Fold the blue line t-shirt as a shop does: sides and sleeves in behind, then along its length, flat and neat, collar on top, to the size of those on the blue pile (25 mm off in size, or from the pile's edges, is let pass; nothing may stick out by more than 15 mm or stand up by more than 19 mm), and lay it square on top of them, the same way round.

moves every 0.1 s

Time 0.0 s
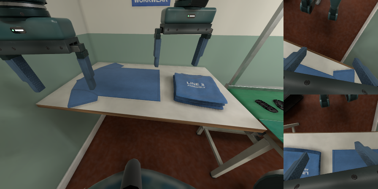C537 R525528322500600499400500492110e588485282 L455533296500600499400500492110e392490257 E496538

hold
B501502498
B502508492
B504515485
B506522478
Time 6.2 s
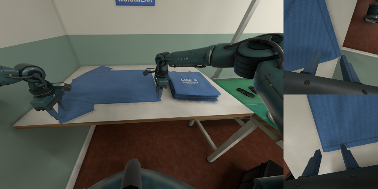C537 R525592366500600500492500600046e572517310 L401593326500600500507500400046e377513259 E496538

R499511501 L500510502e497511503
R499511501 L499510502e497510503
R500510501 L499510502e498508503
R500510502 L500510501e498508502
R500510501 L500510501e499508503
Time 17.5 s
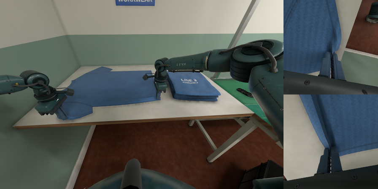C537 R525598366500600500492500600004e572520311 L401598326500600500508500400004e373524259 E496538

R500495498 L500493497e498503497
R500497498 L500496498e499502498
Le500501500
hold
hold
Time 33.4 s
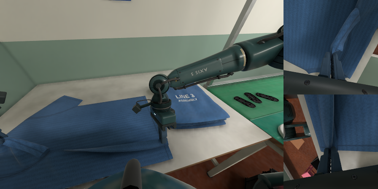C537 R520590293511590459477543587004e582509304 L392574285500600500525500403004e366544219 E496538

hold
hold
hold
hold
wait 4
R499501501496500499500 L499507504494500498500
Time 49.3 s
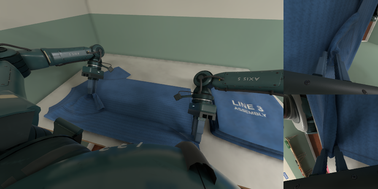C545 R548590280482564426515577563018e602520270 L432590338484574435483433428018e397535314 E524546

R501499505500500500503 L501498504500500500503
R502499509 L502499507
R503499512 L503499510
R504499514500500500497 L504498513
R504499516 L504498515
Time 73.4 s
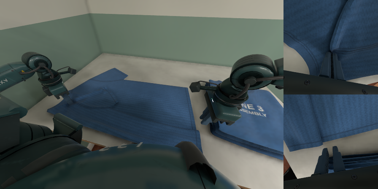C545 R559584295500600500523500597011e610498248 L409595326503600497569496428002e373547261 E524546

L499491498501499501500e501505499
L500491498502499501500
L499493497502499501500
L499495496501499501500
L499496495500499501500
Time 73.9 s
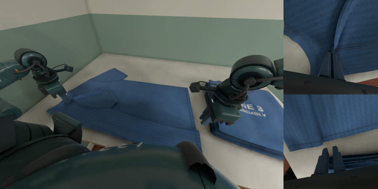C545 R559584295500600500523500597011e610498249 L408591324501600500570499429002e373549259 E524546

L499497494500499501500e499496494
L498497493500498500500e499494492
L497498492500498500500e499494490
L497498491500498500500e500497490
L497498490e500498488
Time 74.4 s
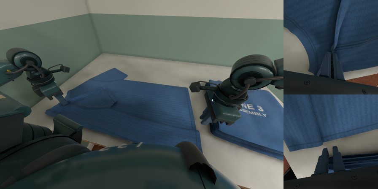C545 R559584295500600500523500597011e610498248 L407590320500600500572500431002e372547255 E524546

L497498490500498500500e500495488
L496499490500498500500e500494487
L497499491500498500500
L497499491500498500500
L497500492
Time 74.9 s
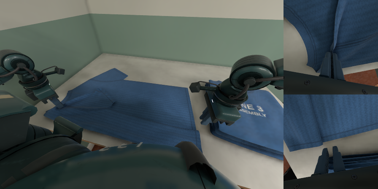C545 R559584295500600500523500597011e610498249 L406589315500600500575500434002e373546249 E524546

L497501492500499500500e501494490
L498501493500498500500e501493491
L498501492e501495489
L498503493500499500500e501496490
L498503493499499500500
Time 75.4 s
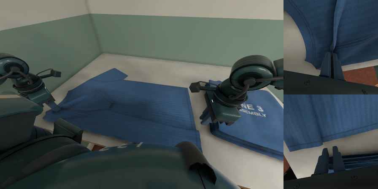C545 R559584295500600500523500597011e610498249 L405590311500600500576500435002e373543243 E524546

L498503493500498500500
L498504493
L498504493500499500500
L498504494499499500500
L499503496
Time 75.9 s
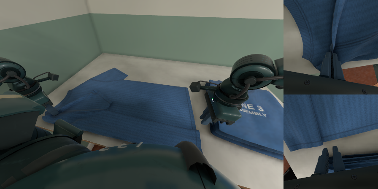C545 R559584295500600500523500597011e610498248 L403591307500600500578500437002e374543239 E524546

hold
hold
hold
L499503499
L499506498
L500507498
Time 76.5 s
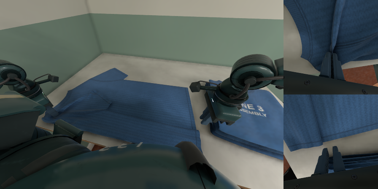C545 R559584295500600500523500597011e610498248 L403593307500600499578500438002e374543238 E524546

L500506498
L499504499
L499503500501500500506
hold
L499501501500500500512
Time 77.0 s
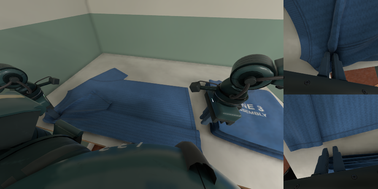C545 R559584295500600500523500597011e610498248 L403595306500600500578500438007e375543237 E524546

L497500502
L496500503
L495500504
L495501505
L494501505e500504504
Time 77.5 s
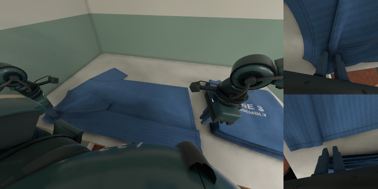C545 R559584295500600500523500597011e610498248 L401595308500600500578500438015e374542238 E524546

L493500505
L493500506
L493499505500499500506
L495493504
L496487503500498500512
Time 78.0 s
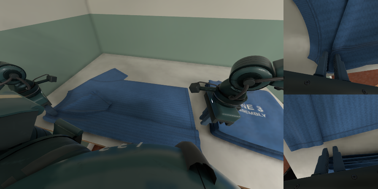C545 R559585295500600500523500597011e610498249 L397595311500600500579500438015e374544239 E524546

L497483502500498500500
L499482502500498500519
L505485502500496500500
L512489502500495500507
L522492502500495500500
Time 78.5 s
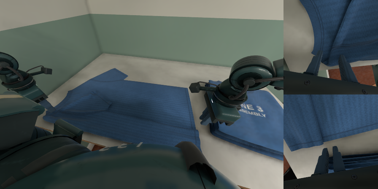C545 R559585295500600500523500597011e610498249 L398587312500600500582500443039e374542242 E524546

L531493502500495500507
L538494503500495500500
L543494503500495500507
L547495503500495500500
L548496502500495500506
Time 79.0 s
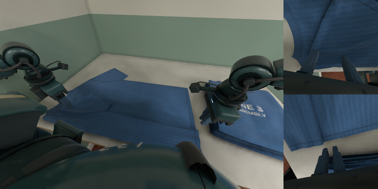C545 R559585295500600500523500597011e610498249 L420583313500600500587500451054e372540257 E524546

L546498502500495499500e503498545
L543499502500495499506e506500546
L540500503500495499500
L538500503500494500505
L537502502500494500500
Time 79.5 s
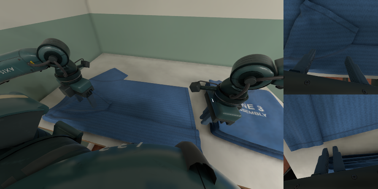C545 R559584295500600500523500597011e610498248 L442582314499600500592500460071e376537282 E524546

L537503502501494499506
L537504503501494499500
L536505503500495499505
L536506502500495499500
L536507502500494500506e530498536
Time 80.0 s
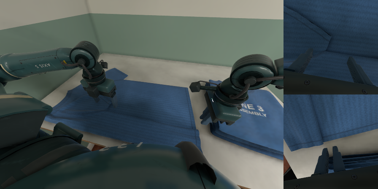C545 R559584295500600500523500597011e610498248 L462584315500600500595500470082e388537305 E524546

L537508502500494500500
L534508502500495499500
L521506501500497499500
hold
hold
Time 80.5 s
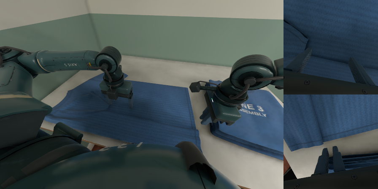C545 R559584295500600500523500597011e610498249 L475588316500600500597500477088e400537317 E524546

L500500500
L500501500
L500506499499500500500
L499511498497499501500
L499512498497498501500
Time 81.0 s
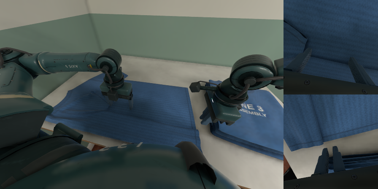C545 R559584295500600500523500597011e610498249 L475590316500600498597500478088e400538317 E524546

L499511498497498501500
L499509497497499501500
L500507497497499501500
L500506497
L499505497499500500500
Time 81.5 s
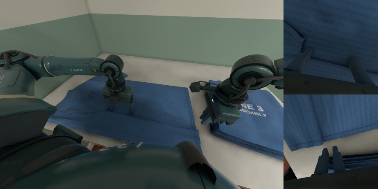C545 R559584295500600500523500597011e610498248 L475595314498600493598501480088e401540318 E524546

L499503497499500500500
L499502497
L499501497499499500500
L499500496
L499500494
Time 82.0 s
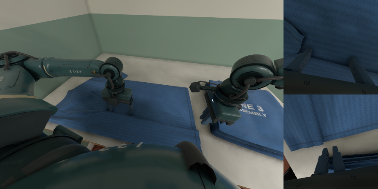C545 R559584295500600500523500597011e610498248 L474596313498600491598500481088e400541317 E524546

L499500493
L499500492500499500500
L499500492
L498500492500499500500
L498500493
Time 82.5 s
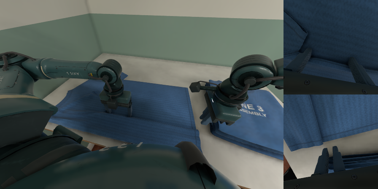C545 R559584295500600500523500597011e610498248 L474596308498600491598500482088e400541317 E524546

L498500493500499500500
L498500494
L498500496
L498500498500499500500
L498495500
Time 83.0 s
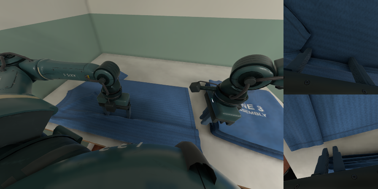C545 R559584295500600500523500597011e610498248 L473596306498600492599500483088e399541316 E524546

L498489501
L497482503
L497479505
L498486504
L500495501
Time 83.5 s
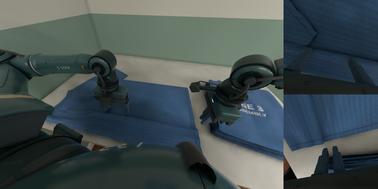C545 R559584295500600500523500597011e610498249 L471588307498600492599500484088e397538315 E524546

hold
L500500500
hold
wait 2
L498500500499500500497
L487501503497501501500
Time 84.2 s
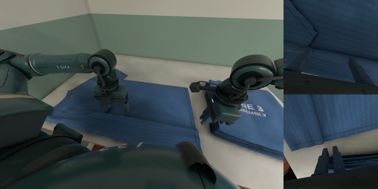C545 R559584295500600500523500597011e610498248 L471588307498600491599500484085e397538314 E524546

L476501506495501502500
L473502507493501502500
L476503506493502501497
L481503503493502501500
L486504501493502502500
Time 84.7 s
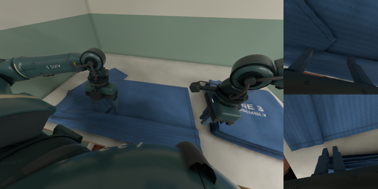C545 R559584295500600500523500597011e610498248 L459589310496598480598500481082e388539305 E524546

L491508499494501502500
L494512498496500501500
L496512498496500501500
L497510498496500501500
L497506495496500502500
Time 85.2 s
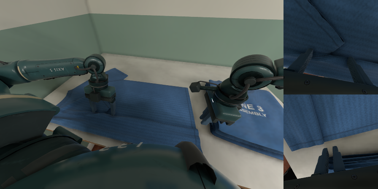C545 R559584295500600500523500597011e610498248 L456594309493595471598501480082e388540304 E524546

L497502493496500502500
L498499491495500501500
L497499489495500501500
L497500487495500501500
L497500487496500501500
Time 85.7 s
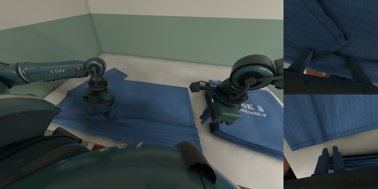C545 R559584295500600500523500597011e610498248 L454594304491592462598501480082e387540303 E524546

L498500487496500501500
L498500487495500501500
L497500488496500501500
L497500489496500501500
L498500488496500501500
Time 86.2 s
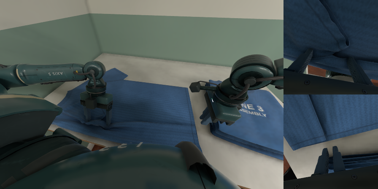C545 R559584295500600500523500597011e610498249 L453594297489589456598502480082e386541302 E524546

L498500488497500501500
L498500489497500501500
L497500490496500501500
L497500492496500501500
L496499495497500500495
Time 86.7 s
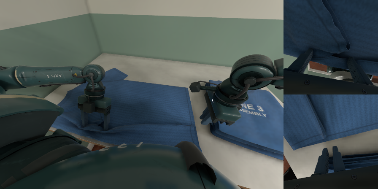C545 R559584295500600500523500597011e610498248 L452594292488586450598502480082e386541301 E524546

L494495499499500500500
L492489502502500500490
L489483504503500499497
L486480505503500499490
L483482507503500499490
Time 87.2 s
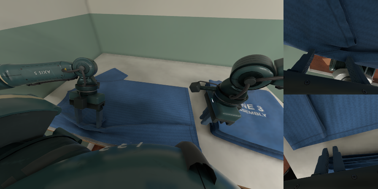C545 R559584295500600500523500597011e610498249 L446587293489587452598501480072e382539295 E524546

L482487508503500500500
L480494509506500499506
L478499510509501498505
Re500499500 L475501511510501498500e487501464
L472501512511501498500e488503461
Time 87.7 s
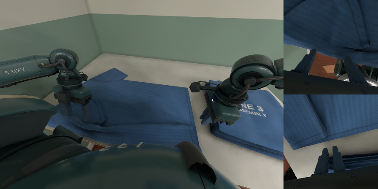C545 R559584295500600500523500597011e610498249 L435584298491593464598501479067e375537280 E524546

L469501513511501497500e489503457
L467501513511501497496e493499456
L464501515511501497500e496493456
L461501516510501498500e498489458
L458501516511501498500e501495460
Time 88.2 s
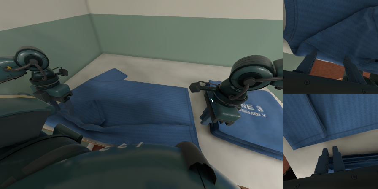C545 R559584295500600500523500597011e610498249 L417585306497599483597500478063e372535257 E524546

L460501515510501498500e502503467
L475500510506501499500e501501481
L491500504502500500497e500500493
L500500501501500500500
L501500500
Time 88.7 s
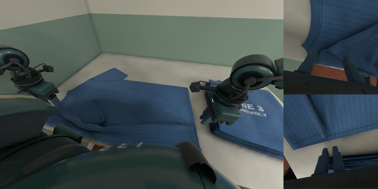C545 R559584295500600500523500597011e610498248 L405585310498600493597500477060e373535247 E524546

hold
hold
L512496504500495500497
L525493508500490501500
L529492509501489501495
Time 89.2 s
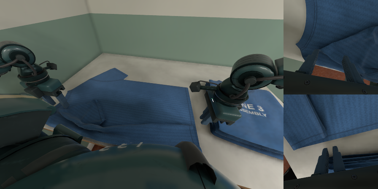C545 R559584295500600500523500597011e610498248 L412583312498600493599501486052e372535252 E524546

L528494507501489500491
L527495506501488500500
L527496506501488500496
L526498504501488500500
L525499502500488500500
